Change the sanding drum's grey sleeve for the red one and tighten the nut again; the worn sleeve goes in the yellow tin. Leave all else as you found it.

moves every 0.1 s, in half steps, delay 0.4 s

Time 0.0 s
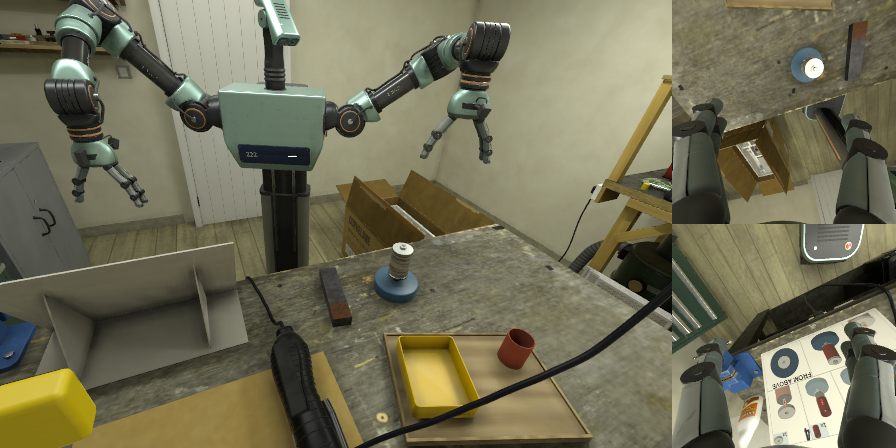C532 R367598414500600500600500504126t500425646i512574647m488574647e343503481 L577561430500600500400500496126t500575645i512426647m488426647e578514509

R500498503 L500498503
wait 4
L497498503
hold
hold
hold
L499500501500498500500t500499500i500501500m500501500
L496506499500484500500t500491500i500509500m500509500
L491514495500466500500t500488500i500512500m500512500
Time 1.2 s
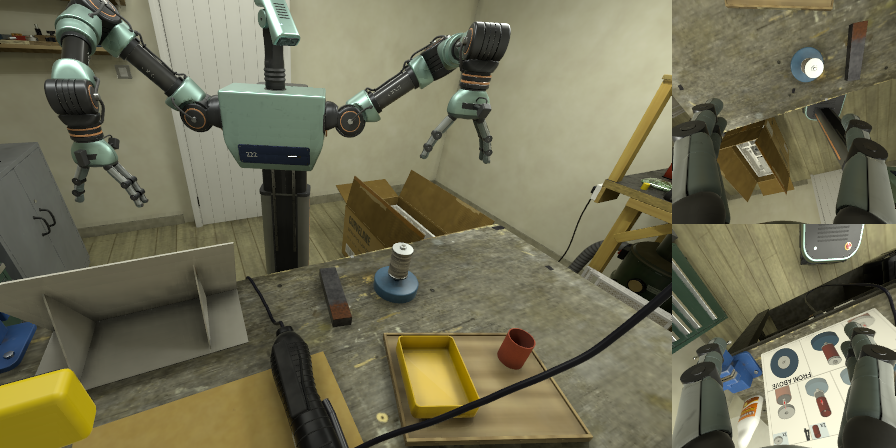C532 R367598414500600500600500504126t500425646i512574647m488574647e344503481 L577561430500600500400500496126t500575645i512426647m488426647e578514509

L487524490500448500500t500489500i500511500m500511500
L484528488500438500500t500492500i500511500m500511500
L483530486499432499500t500494500i500511500m500511500
L483530486499430499500t500494500i500511500m500511500
L483532486500430500500t500494500i500511500m500511500
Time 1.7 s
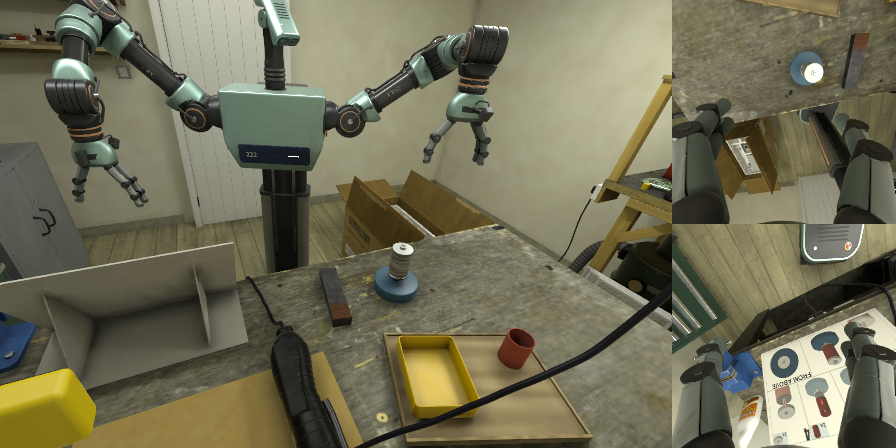C532 R367598414500600500600500504126t500425646i512574647m488574647e344503481 L576563429500600500402499480112t500565646i512436647m488436647e578514508

L481532485500430500500t500493500i500511496m500511496
L483532486500430500500t500492500i500511492m500511492
L483530486499434499500t500492499i500513485m500513485
L487522490499446499500t500491496i500512487m500512487
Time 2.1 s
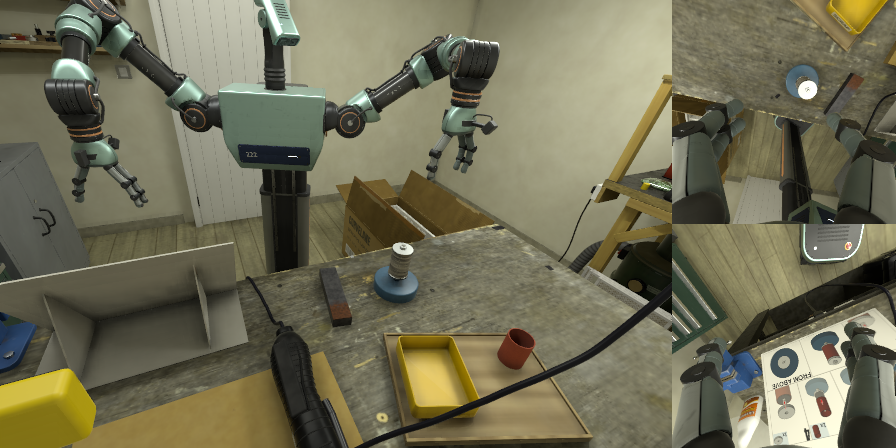C532 R367598414500600500600500504126t500425646i512574647m488574647e344503481 L573570425500600500423500437091t500557646i512449647m488449647e577514506

L490514493500462500500t500491493i500504493m500504493
L493508499499478501500t500491490i500503498m500503498
Lt500488487i500503499m500503499
Lt500490492i500499500m500499500
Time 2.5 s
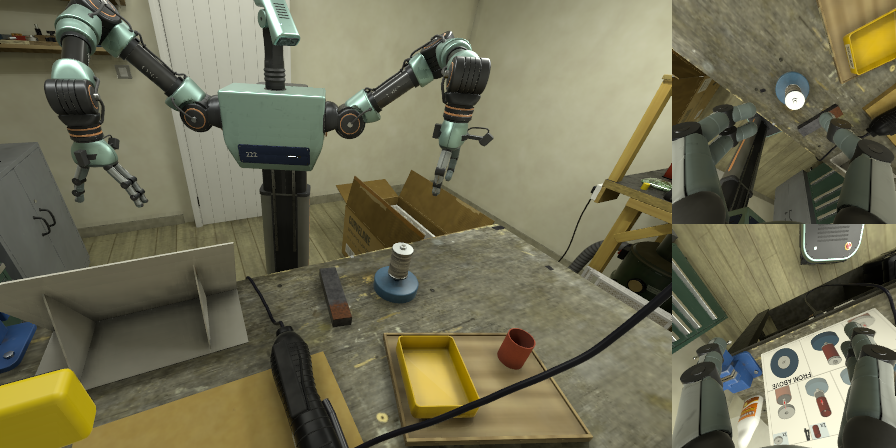C532 R367598414500600500600500504126t500425646i512574647m488574647e344503481 L570576422500600500456500410068t500549646i512463639m488463639e576512502

Lt500496500i500504498m500504498
Lt500505503i500501500m500501500
Lt500501498
L500496503t500498496
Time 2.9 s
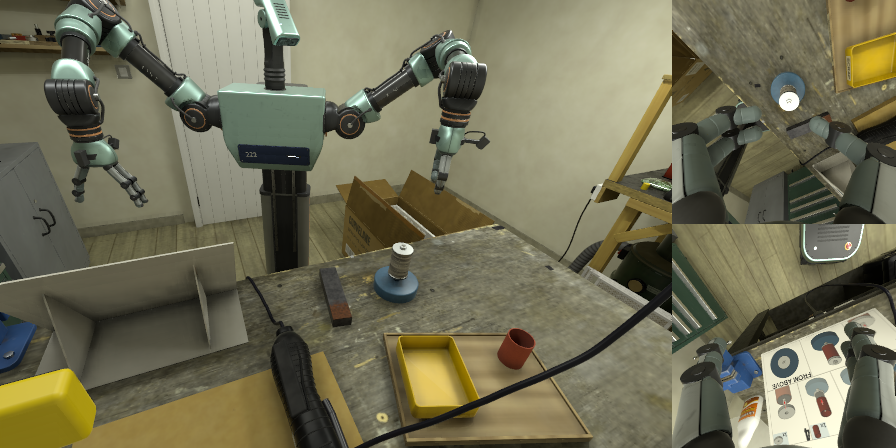C532 R367598414500600500600500504126t500425646i512574647m488574647e344503481 L568579421500600500473500404045t500533633i512471631m488471631e575511500

L499496504t500496496
Lt500497499i500504499m500504499
Li500501500m500501500
Lt500499500
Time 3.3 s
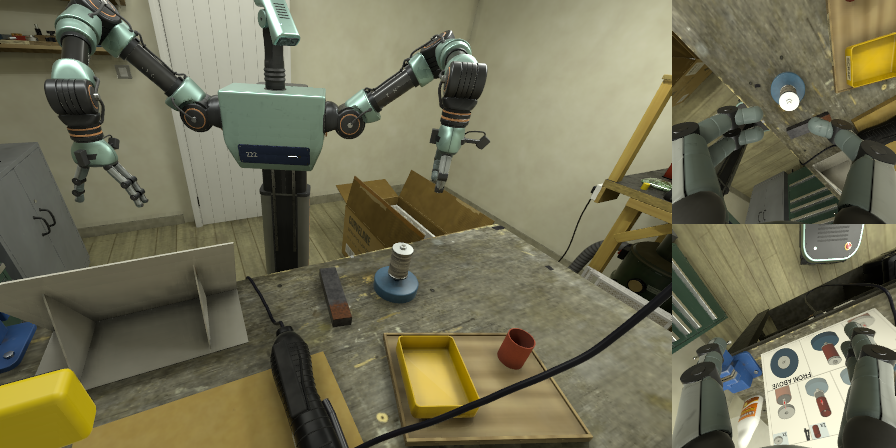C532 R367598414500600500600500504126t500425646i512574647m488574647e344503481 L568579421500600500473500404044t500533632i512472631m488472631e576512500

L500498503i500498500m500498500
B497502496
Li500499500m500499500 B488508483
R499498504 B476516465
B465524450
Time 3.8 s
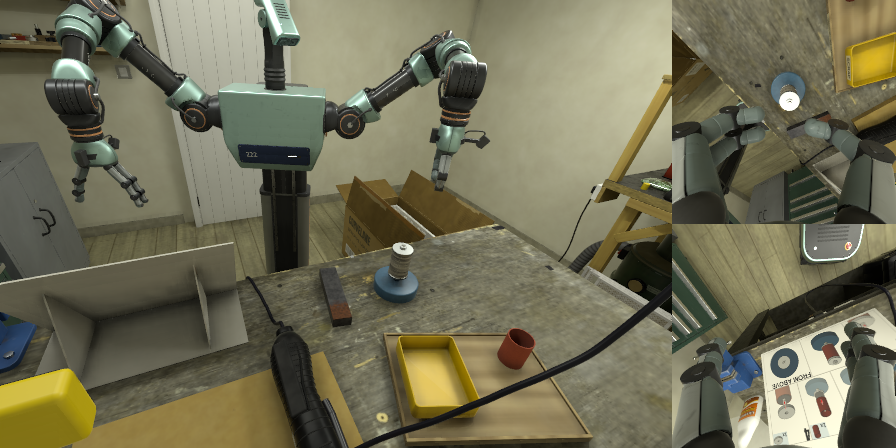C532 R367598414500600500600500504126t500425646i512574647m488574647e344503481 L568578421500600500473500404039t500529630i512473631m488473631e576511500

B457530439
B453534432
B455532434
B461528443
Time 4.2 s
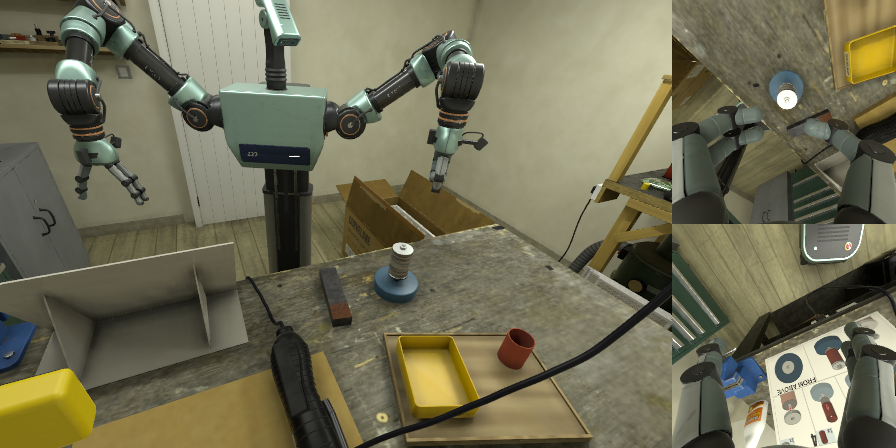C532 R364599421500600501600500499126t500425646i512574647m488574647e344503491 L566579419500600500469500405040t500529630i512472631m488472631e578512500

B469522454
B482513472
hold
hold
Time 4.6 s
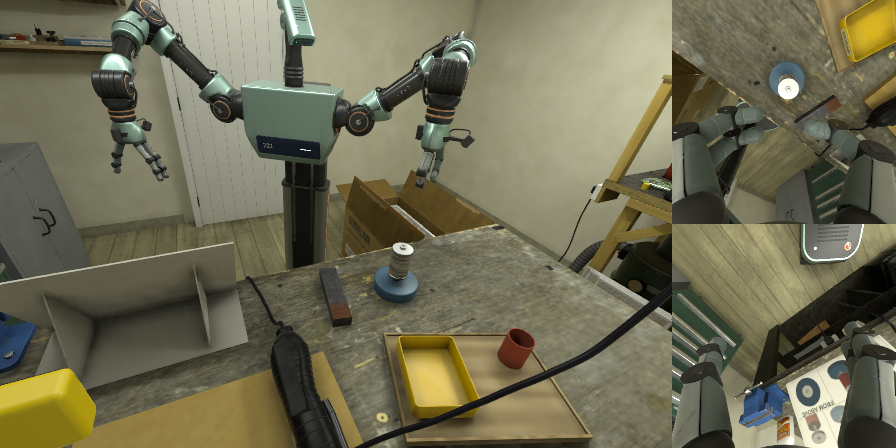C532 R362597460500600499598500481126t500425646i512574647m488574647e353503529 L559577422500600499452499412040t500529630i512472631m488472631e584512496

hold
hold
hold
hold
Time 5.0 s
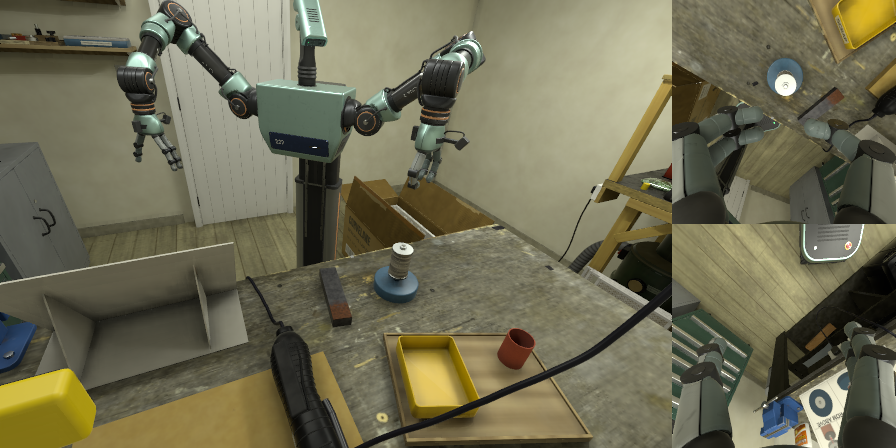C532 R363597477500600500596500472126t500425646i512574647m488574647e361503547 L557578421499600500444499417040t500529630i512472631m488472631e587511492

hold
hold
hold
hold
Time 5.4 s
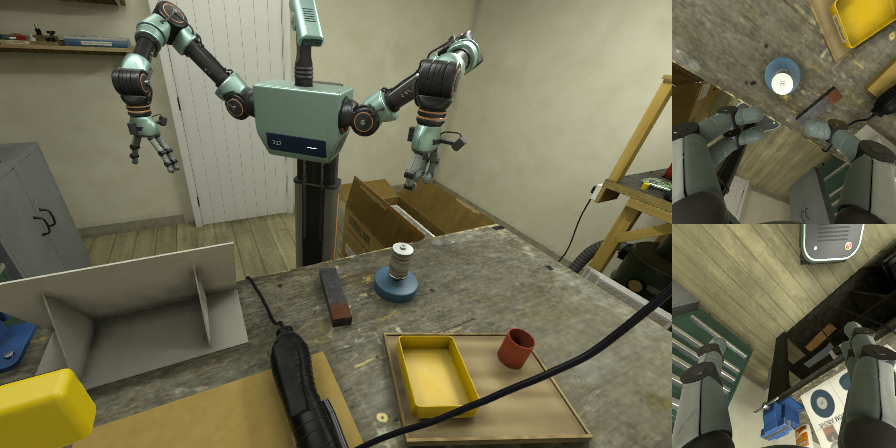C532 R361598475500600500596500472126t500425646i512574647m488574647e361503547 L555578419500600500444500417040t500529630i512472631m488472631e587512493

R501504503 L499504502
R502516505e500518500 L502516505e500518500
R502532505e500536500 L502532505e498534499
R501546503e501548498 L500546504e498546499
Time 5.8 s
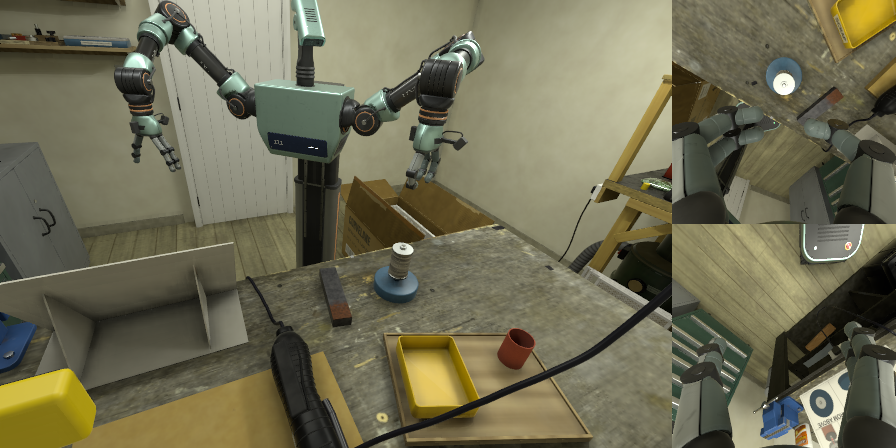C532 R362598476500600500596500472126t500425646i512574647m488574647e361503547 L556578420500600500444500417040t500529630i512472631m488472631e587512493

R499554502e498548495 L499554502e502550496
R497552501e498546495 L499552502e502548496
R499544502e499544497 L502544501e499544497
R501540503e501542498 L501540503e498542499
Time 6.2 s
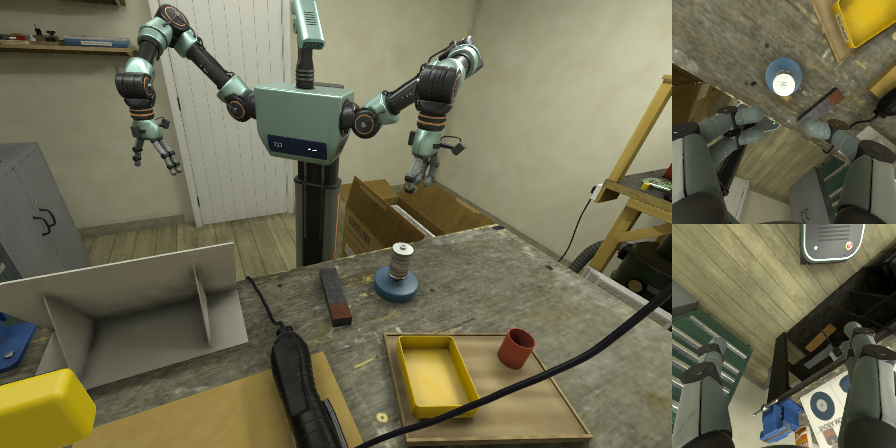C532 R362600476500600500596500472126t500425646i512574647m488574647e360507547 L555581420500600500444500417040t500529630i512472631m488472631e588515493

R500540504e501542498 L500540504e498542499
R501540503e501542498 L500540504e498540499
R499540502e502542496 L501540503e498540499
R501544503e502544496 L501542503e498542499
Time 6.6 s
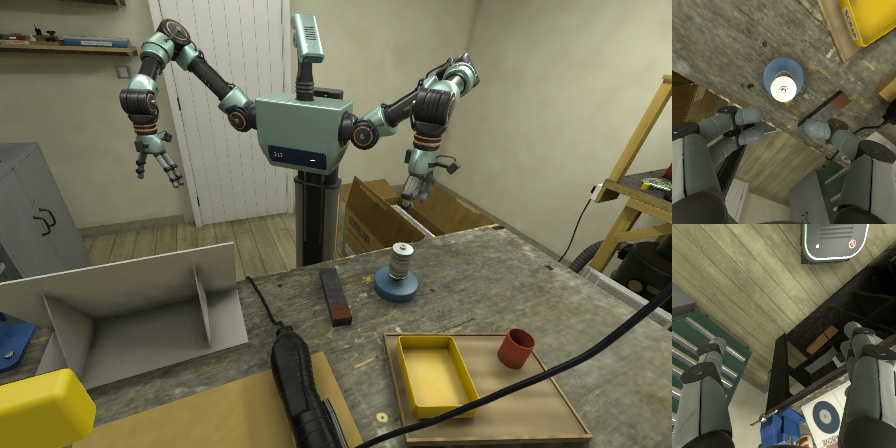C532 R362612476500600500596500472126t500425646i512574647m488574647e360516546 L555593420500600500444500417040t500529630i512472631m488472631e588525492

R499538502e503542499 L499536502e496538500
R501526503e505536503 L499526502e492532503
R499510502 L501510503
hold
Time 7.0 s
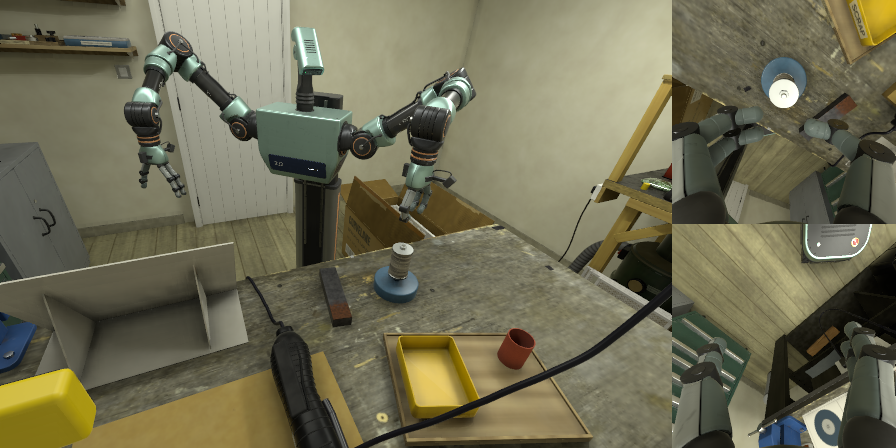C532 R362621476500600500596500472126t500425646i512574647m488574647e360525546 L555602420500600500444500417040t500529630i512472631m488472631e588534492

L501498503
hold
hold
hold
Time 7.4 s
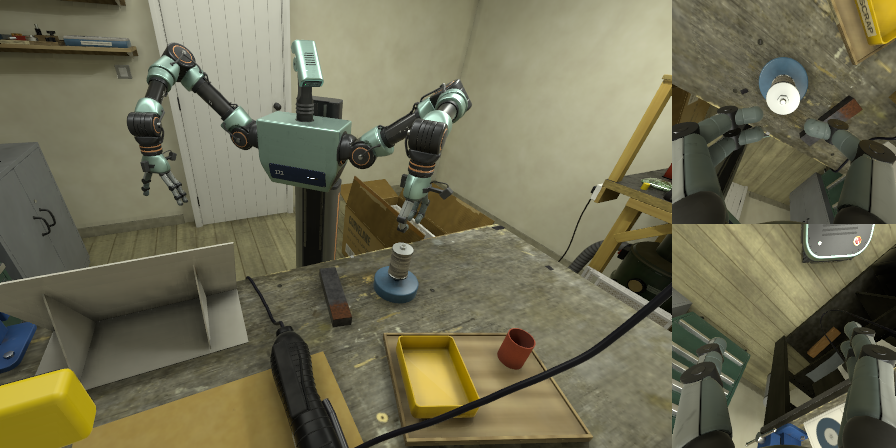C532 R362627476500600500596500472126t500425646i512574647m488574647e361532547 L555607420500600500444500417040t500529630i512472631m488472631e587541493

hold
hold
L500502504500524500500
L501506503500550500500
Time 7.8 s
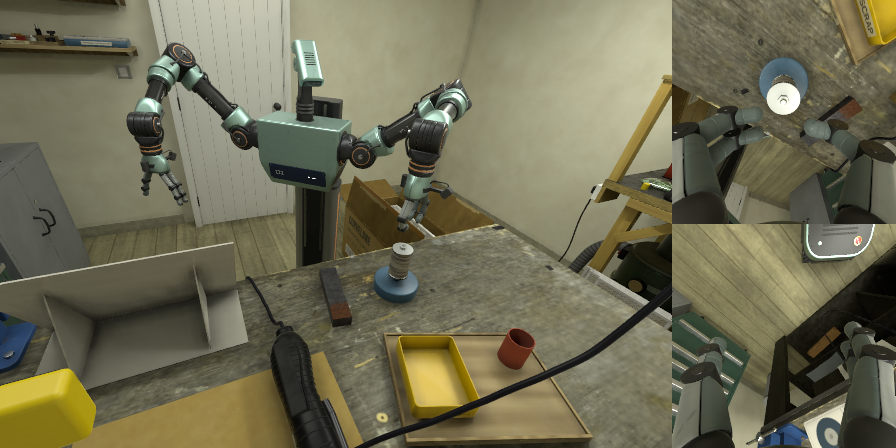C532 R362627476500600500596500472126t500425646i512574647m488574647e361532547 L555607420500600500444500417040t500529630i512472631m488472631e587541493

L501512503500576500500
L503514504500594500500
L503516504500604500500
L503516504500608500500
L502518505500614500500
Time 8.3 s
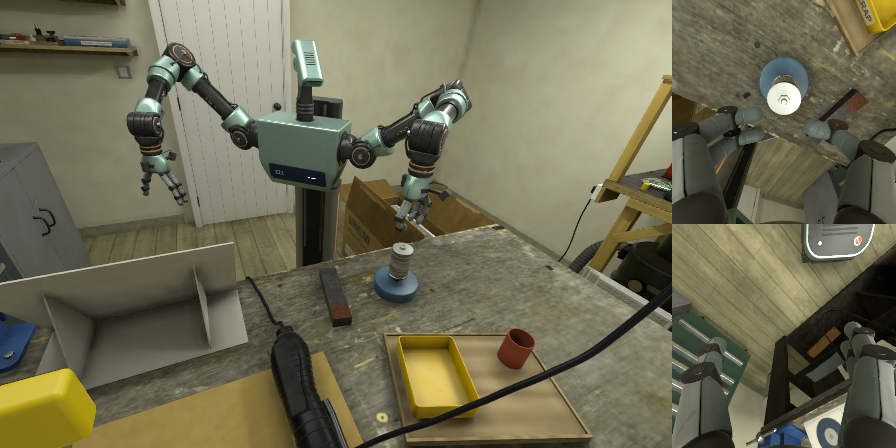C532 R362627476500600500596500472126t500425646i512574647m488574647e361532547 L555608420500600500432500427040t500529630i512472631m488472631e588541493

L502516505500612500500
L503516504500616500500
L503516504500612500500
L501516503500612500500
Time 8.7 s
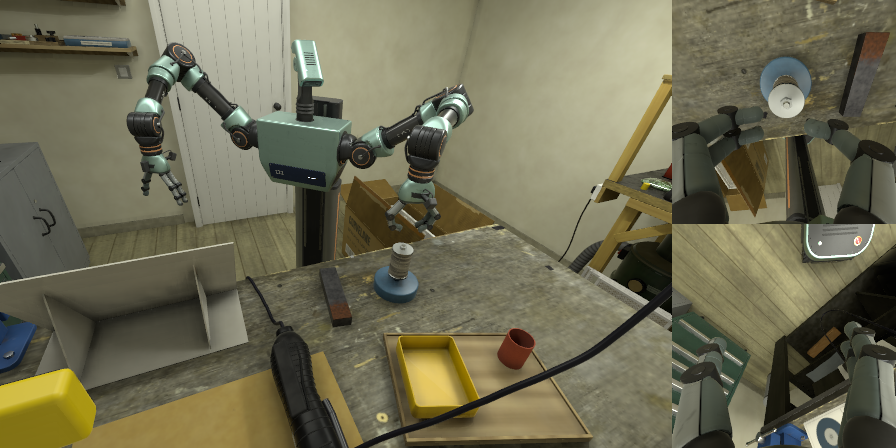C532 R362627476500600500596500472126t500425646i512574647m488574647e361532547 L556611420500600500402500480040t500529630i512472631m488472631e590544492

L501516503500610500500
L500514504500604500500
L500512504500592500500
L501508503500572500500
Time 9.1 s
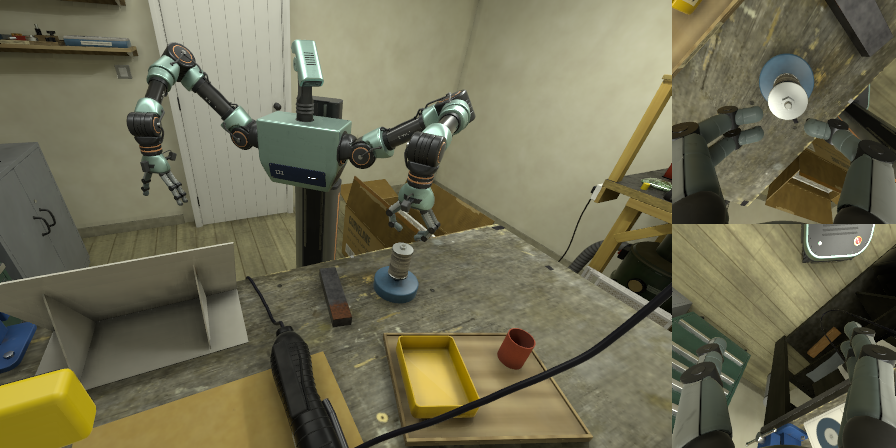C532 R362627476500600500596500472126t500425646i512574647m488574647e361532547 L556615420500600500424500565040t500529630i512472631m488472631e592548491

L501506503500554500500
L501502503500528500500
L501500503500510500500
hold
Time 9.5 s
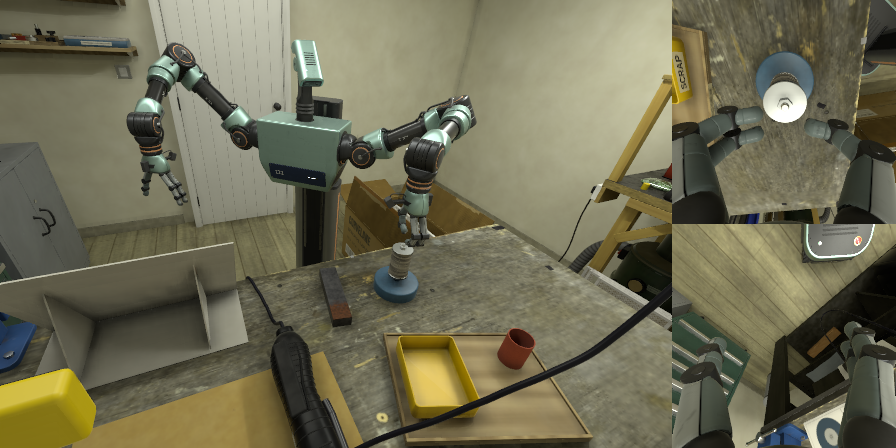C532 R362627476500600500596500472126t500425646i512574647m488574647e361532547 L556618421500600500479500598040t500529630i512472631m488472631e594550491

hold
hold
L499500502t500498500i500501500m500501500
L496504503t500495498i500503499m500503499
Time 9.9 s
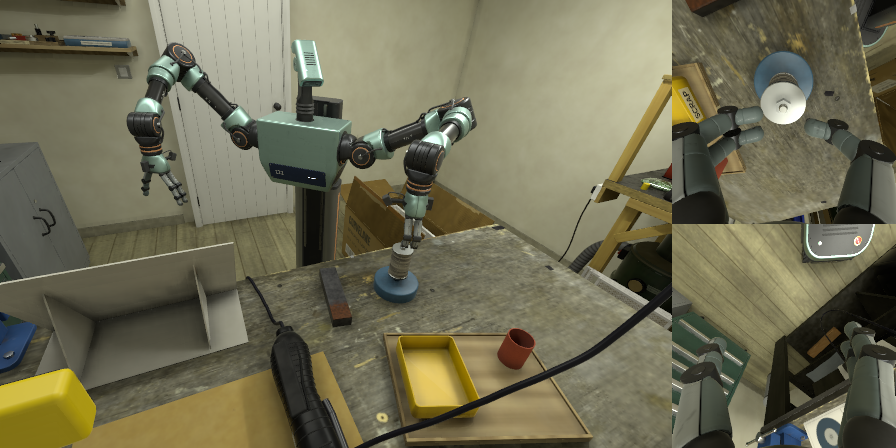C532 R362627476500600500596500472126t500425646i512574647m488574647e361532547 L557620421500600500512500599040t500529630i512472631m488472631e594551490

L494506504t500499500i500501500m500501500
L492506503t500495498i500505499m500505499
L494506504t500499501i500503501m500503501
L494508504t500497501i500504501m500504501
L494508504t500499500i500502500m500502500
L496508503t500492497i500508497m500508497
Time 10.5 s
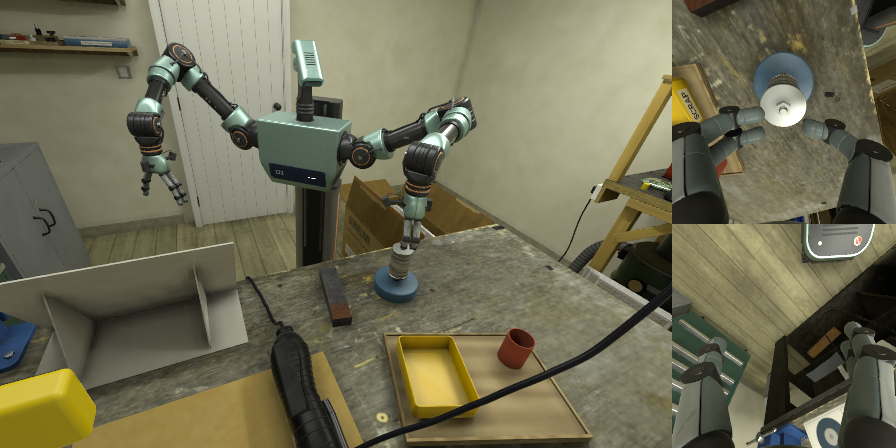C532 R362627476500600500596500472126t500425646i512574647m488574647e361532547 L556621421500600500512500599035t500526629i512474630m488474630e594551490

L501508503t500500499i500502499m500502499
L501508503t500496498i500505498m500505498
L501506503t500503502i500497502m500497502
L501506503
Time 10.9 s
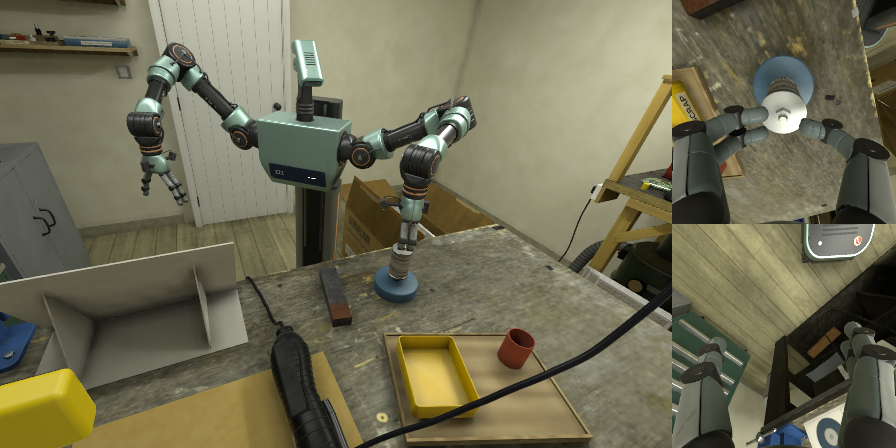C532 R362627476500600500596500472126t500425646i512574647m488574647e361532547 L555622421500600500512500599030t500524629i512477631m488477631e593551489

L501508503
L499508502i500499500m500499500
L499508502
L501508503
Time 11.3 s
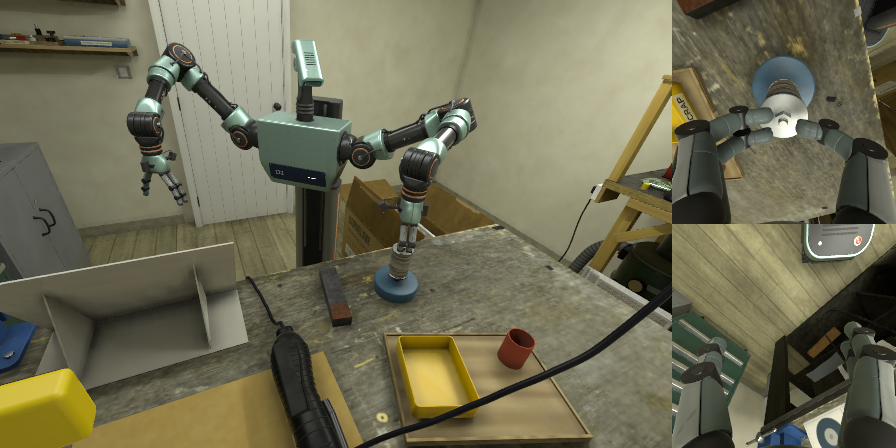C532 R362627476500600500596500472126t500425646i512574647m488574647e361532547 L555624421500600500512500599022t500520628i512482629m488482629e594552489

L500508504
L501498503
hold
hold
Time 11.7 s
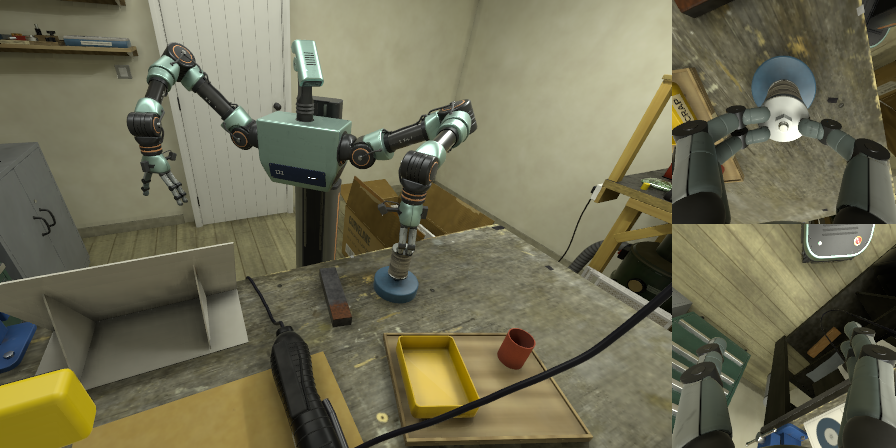C532 R362627476500600500596500472126t500425646i512574647m488574647e361532547 L554626421500600500512500599027t500523629i512479631m488479631e594553488

hold
hold
hold
L500496504t500498500i500501500m500501500
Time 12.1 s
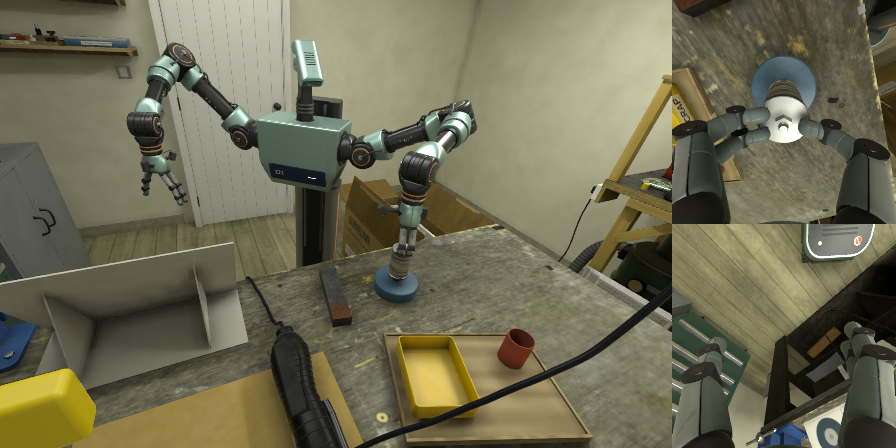C532 R362627476500600500596500472126t500425646i512574647m488574647e361532547 L555627421500600500512500599027t500523629i512479630m488479630e594553488

Lt500494500i500505500m500505500
hold
Li500505500m500505500
Lt500498500i500505500m500505500
Lt500498500i500505500m500505500
Lt500497500i500505500m500505500
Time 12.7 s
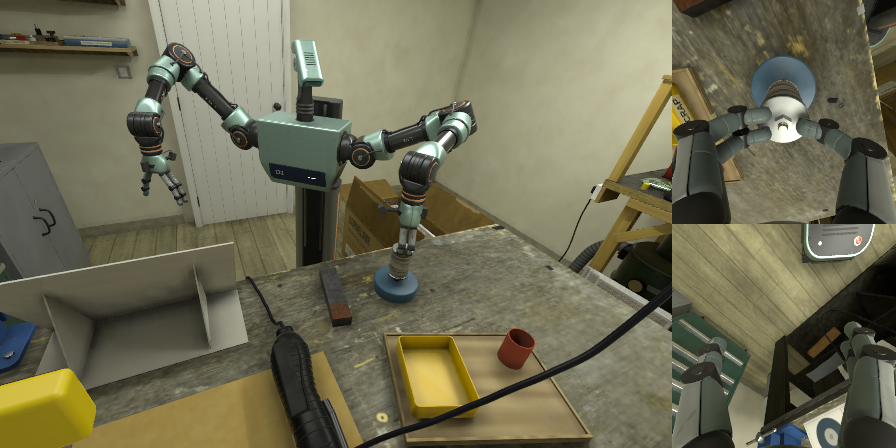C532 R362627476500600500596500472126t500425646i512574647m488574647e361532547 L555626421500600500512500599021t500519629i512481630m488481630e595554488

L501498503500498500500t500497500i500505500m500499500
L499498502500478500500t500501500i500505500m500499500
L499498502500454500500i500505500
L499498502500424500500i500505500
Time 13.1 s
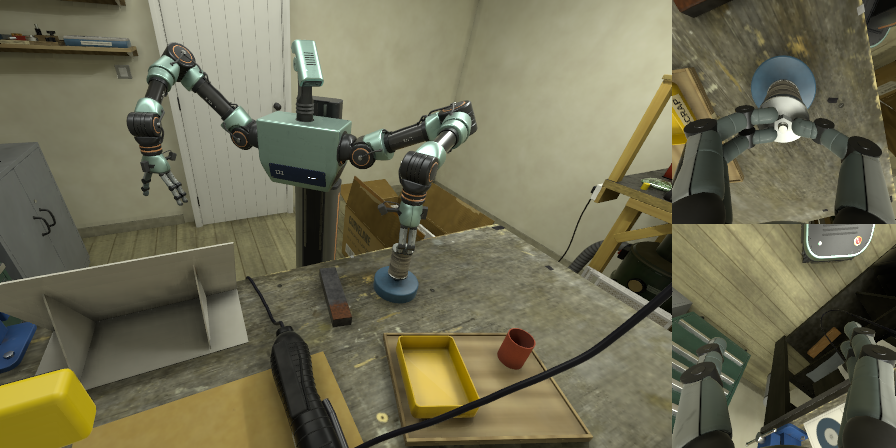C532 R362627476500600500596500472126t500425646i512574647m488574647e361532547 L555626421500600500512500599012t500516629i512487630m488486631e595553488

L501498503500402500500t500499500i500500499m500501500
L501498503498388499500t500495498i500501498m500503498
L503498504498388499500t500492496i500504497m500506497
L502498505500386500500t500492496i500505498m500507497
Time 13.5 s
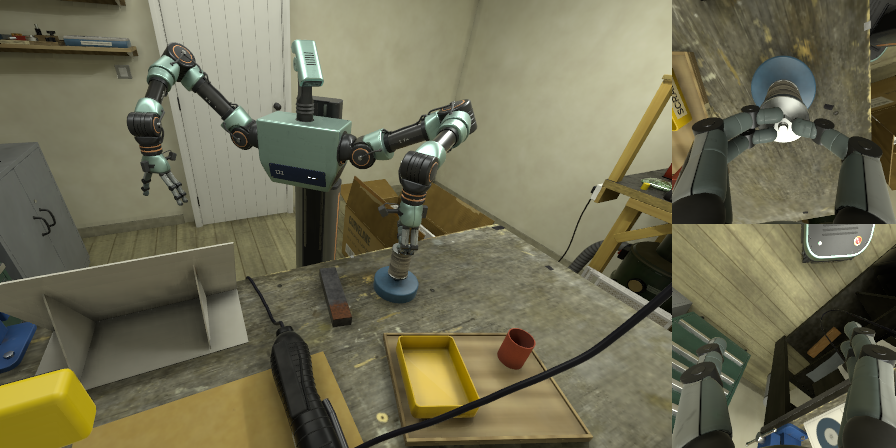C532 R362627476500600500596500472126t500425646i512574647m488574647e361532547 L554626421500600500490500600011t500517630i512492631m488486631e594553488

L502498505500388500500
L502500505500386500500t500493496m500508496
L501500507500386500500t500492496m500509496
L501500507500388500500
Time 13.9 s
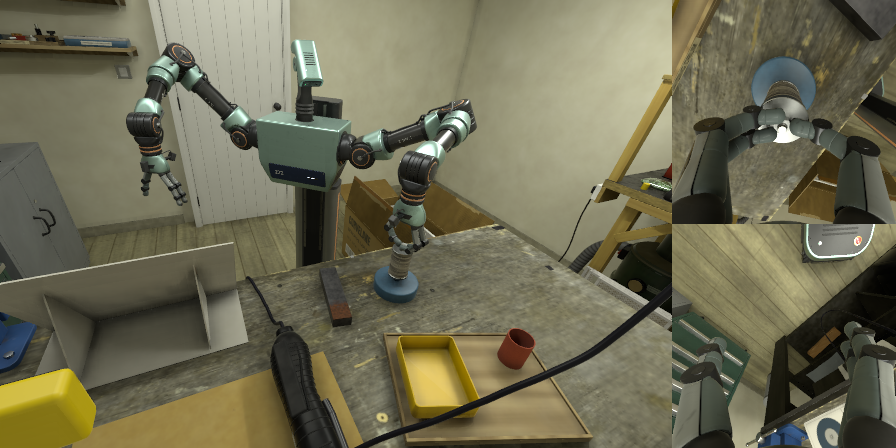C532 R362627476500600500596500472126t500425646i512574647m488574647e361532547 L554626420500600500424500565008t500514629i512493629m488486631e594553488

L498500508500388500500i500503500
L498500508500390500500
L498500508500386500500
L497500507500386500500
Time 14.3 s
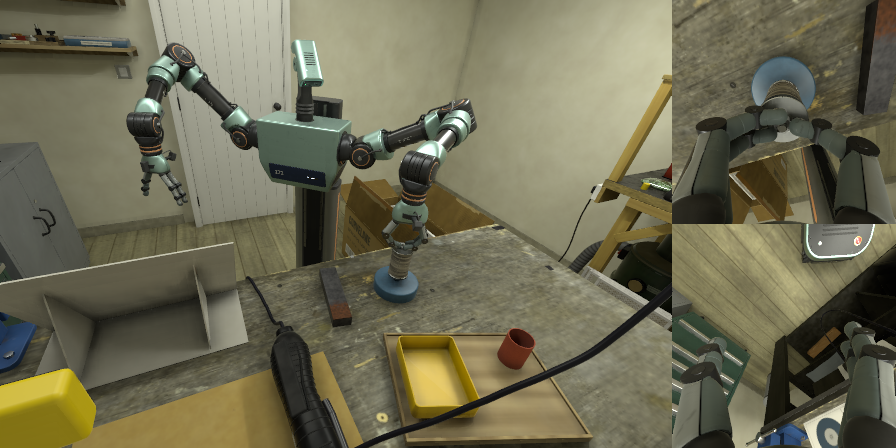C532 R362627476500600500596500472126t500425646i512574647m488574647e361532547 L555626420500600500401500489006t500514630i512495628m488486631e594552488

L497502507500388500500
L495502506500388500500
L495502506500386500500
L495502506500388500500t500492495i500501501m500509495
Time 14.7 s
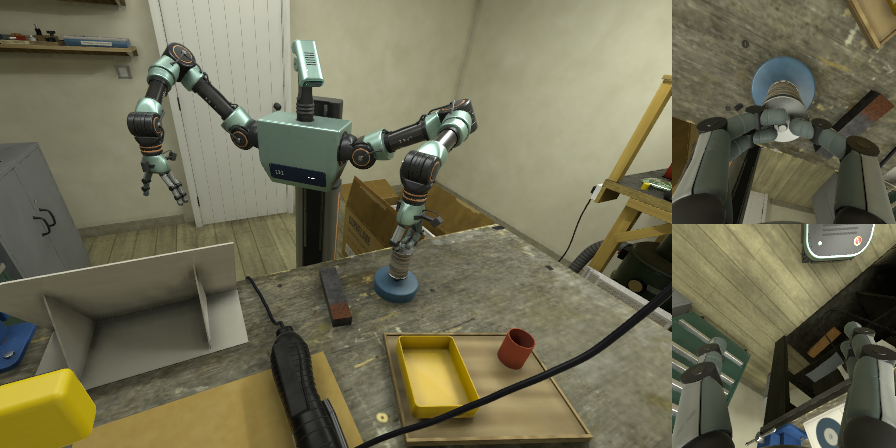C532 R362627476500600500596500473126t500425646i512574647m488574647e361532547 L555626420500600500438500421006t500514630i512495629m488486631e594552488

L493502506500386500500
L494502504500388500500
L494502504500388500500
L495502502500388500500
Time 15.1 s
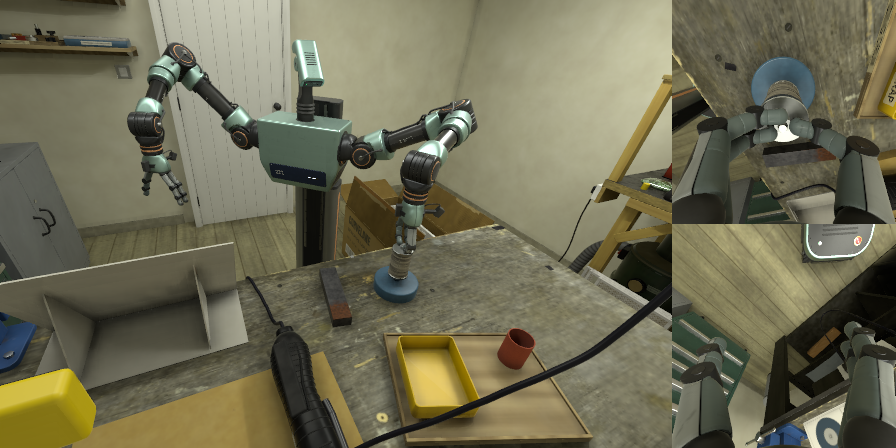C532 R363627476500600500596500473126t500425646i512574647m488574647e361532547 L555626420500600500502500400006t500514630i512495629m488486631e594552488

L495502502500390500500
L496502500500386500500
L496502500497386501500
L496502500497386501500
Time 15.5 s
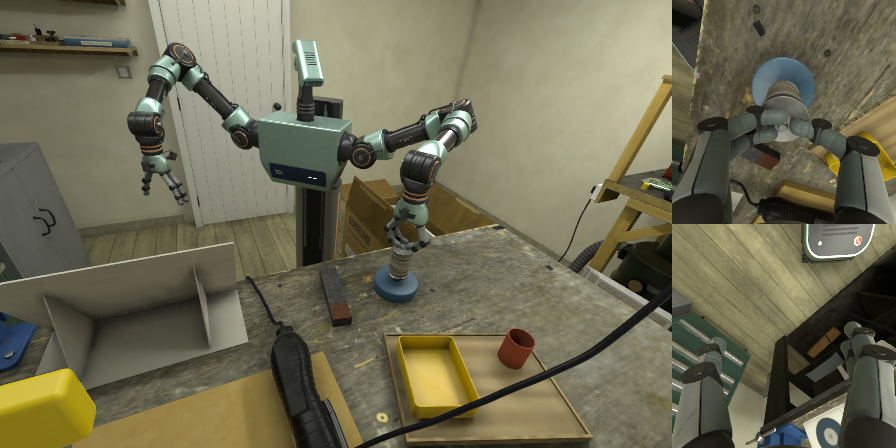C532 R362627476500600500596500473126t500425646i512574647m488574647e361532547 L555626421500600500580500440006t500514630i512496629m488486631e594553488

L498502499499390502500t500493496i500500501m500507496
L498502499500408500500t500498499m500502499
L498502499500434500500t500501500i500499500m500499500
L500502500500464500500t500502500i500497500m500497500
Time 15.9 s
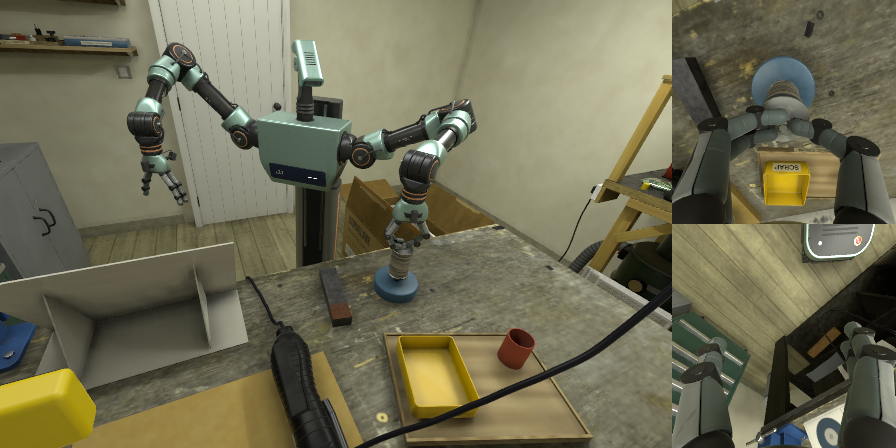C532 R362627476500600500596500472126t500425646i512574647m488574647e361532547 L555626421500600499599500515006t500514630i512496628m488487631e594553488

Lt500503500i500495500m500496500
L502500501t500504500i500494501m500495500
Lt500508500i500483503m500494500
Lt500505500i500482503m500496500
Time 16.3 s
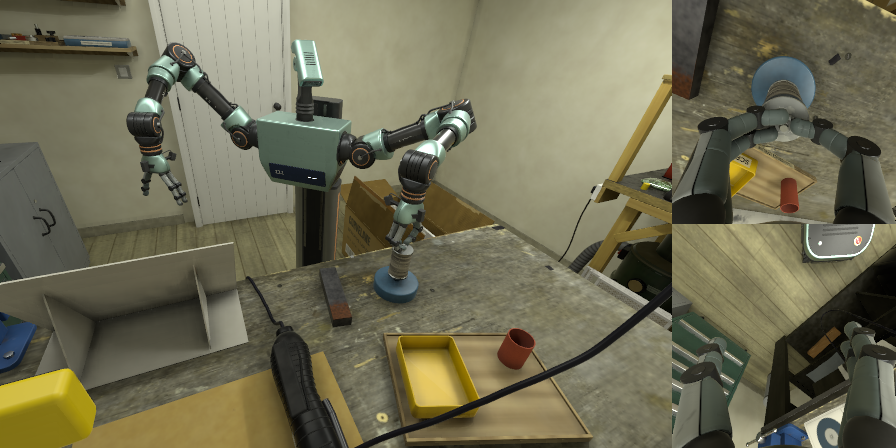C532 R362627476500600500596500472126t500425646i512574647m488574647e361532547 L554626421500600500574500567007t500515630i512496628m488486631e594553488

Lt500502499i500486502
L501498503500506500500i500496501
L501498503500514500500t500499500i500501501
L499498502500530500500i500502500
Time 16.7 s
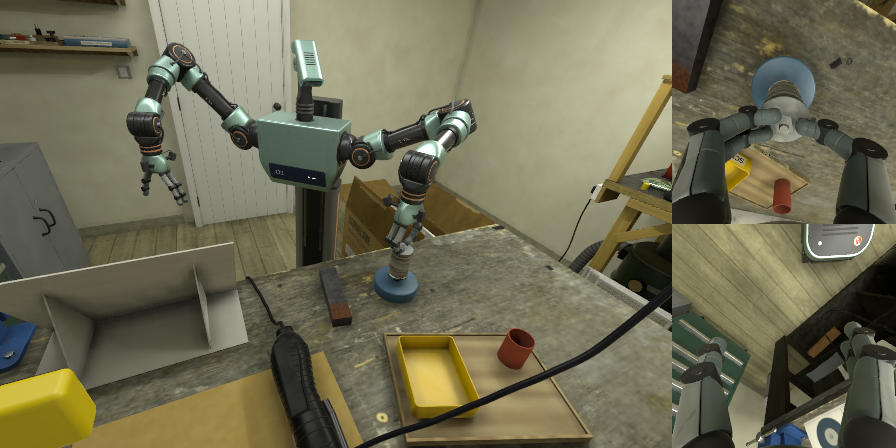C532 R362627476500600500596500472126t500425646i512574647m488574647e361532547 L554626421500600500572500569021t500522630i512486629m488480631e594553488

L499498502500548500500i500502500
L501498503500572500500
L501498503500594500500
L501498503500606500500
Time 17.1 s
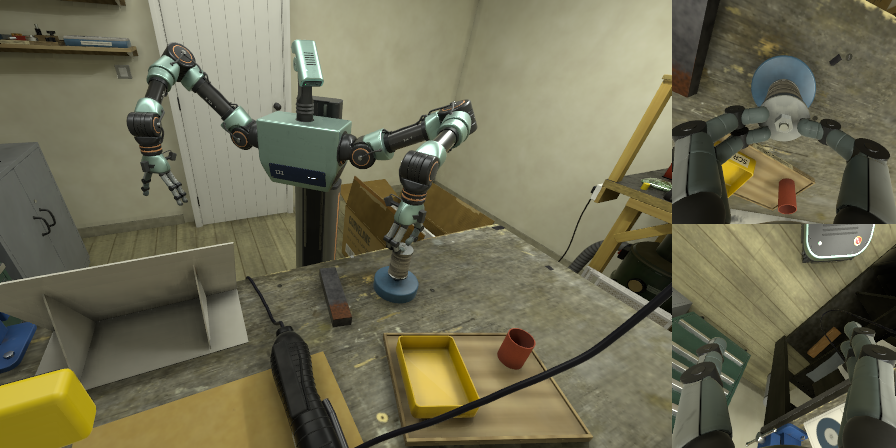C532 R362627476500600500596500472126t500425646i512574647m488574647e361532547 L555626421500600500577500564026t500522629i512478631m488479631e594553488

L501498503500608500500
L499500502500608500500
L499500502500610500500
L499498502500610500500
